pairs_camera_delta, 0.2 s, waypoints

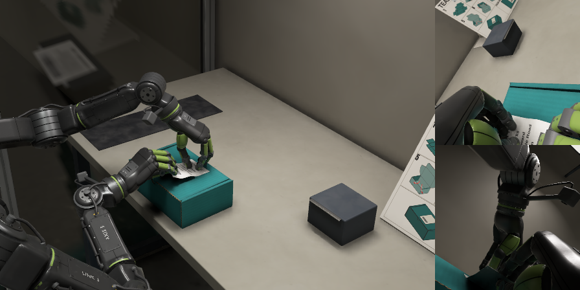R -121 53 1581, 72 11 68, 36 -90 -23, 0, tips 15 39 124, 21 51 125, 4 52 125, -13 48 121, -27 49 109. L -60 48 1621, 0 86 51, -99 -8 12, 8, tips 15 -36 125, 21 -58 125, 4 -59 125, -12 -59 122, -28 -61 110. Base. Camera 960, 1 -86 -50

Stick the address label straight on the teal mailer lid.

R: position x=+0 y=+0 z=+0 thumb thumb_x=+1 thumb_y=+5 thumb_z=-2 index index_x=+0 index_y=-3 index_z=-1 middle middle_x=+0 middle_y=-1 middle_z=-1 ring ring_x=+0 ring_y=+0 ring_z=+0 little little_x=+0 little_y=+0 little_z=+0 | L: position x=+0 y=+5 z=+4 rotation rx=+0.1 ry=-0.3 rz=-0.2 grip=+1 thumb thumb_x=+0 thumb_y=+0 thumb_z=+0 index index_x=+0 index_y=+0 index_z=+0 middle middle_x=+0 middle_y=+0 middle_z=+0 ring ring_x=+0 ring_y=+0 ring_z=+0 little little_x=+0 little_y=+0 little_z=+0 | base forward=+0 left=+0 turn_left=+0.0
